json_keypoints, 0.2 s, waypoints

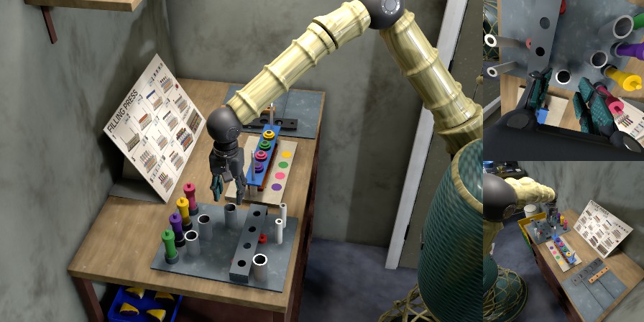R 721 29 135, -1 0 -100, 100 0 -1, 50. Camera 405 997 1140, 21 -72 -66, -97 -25 -3
{"arm": {"points": [721.8, 29.5, 254.7, 686.5, 29.3, 134.9, 756.0, 29.3, 134.5]}}

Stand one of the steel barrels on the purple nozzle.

{"arm": {"points": [720.8, 29.1, 238.8, 685.7, 29.2, 118.9, 755.2, 29.1, 118.7]}}
